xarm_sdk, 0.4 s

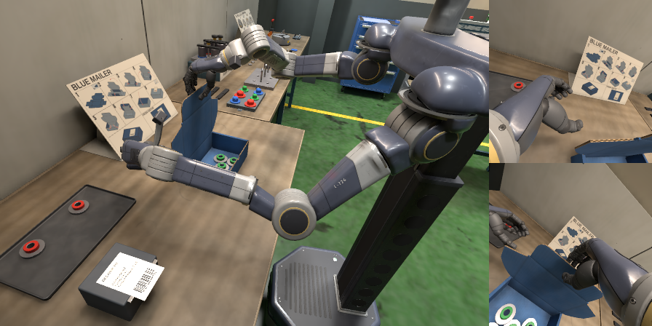R 614 -59 1134, 29 0 -96, 96 0 29, 18, tips 15 30 124, 21 64 125, 4 63 125, -12 64 122, -28 65 109. L 721 93 1017, 7 -86 -50, -100 -9 0, 64, tips 15 -8 124, 21 -87 125, 4 -87 125, -12 -87 122, -28 -89 109. Base. Camera 379 710 1481, 7 -79 -61, -99 -14 8
right.set_servo_cartesian([614.4, -59.2, 1134.2, 163.3, 0.2, 89.8])
right.set_gripper_position(161)
right.move_thumb(15.5, 30.5, 124.3)
right.move_index(20.8, 64.2, 125.3)
right.move_middle(4.0, 63.2, 125.2)
right.move_ring(-12.4, 63.6, 121.6)
right.move_little(-27.6, 65.5, 109.4)
left.set_servo_cartesian([720.5, 92.6, 1017.0, 179.5, -59.8, -84.6])
left.set_gripper_position(564)
left.move_thumb(15.1, -7.8, 124.2)
left.move_index(20.9, -86.5, 125.2)
left.move_middle(3.9, -86.5, 125.3)
left.move_ring(-12.2, -87.1, 121.5)
left.move_little(-27.8, -89.0, 109.3)
base.move(0.0, 0.0, 0.0)

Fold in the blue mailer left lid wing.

right.set_servo_cartesian([614.3, -59.1, 1127.8, 163.3, 0.3, 89.8])
right.set_gripper_position(8)
right.move_thumb(16.5, 45.4, 119.9)
right.move_index(20.8, 57.0, 122.8)
right.move_middle(4.0, 59.5, 123.7)
right.move_ring(-12.4, 63.0, 121.6)
right.move_little(-27.6, 64.9, 109.4)
left.set_servo_cartesian([719.3, 83.5, 1017.1, 179.5, -59.8, -85.0])
left.set_gripper_position(567)
left.move_thumb(15.3, -7.5, 124.2)
left.move_index(20.9, -86.7, 125.2)
left.move_middle(3.9, -86.0, 125.2)
left.move_ring(-12.2, -87.3, 121.5)
left.move_little(-28.0, -90.1, 109.3)
base.move(-0.1, 0.0, 0.0)
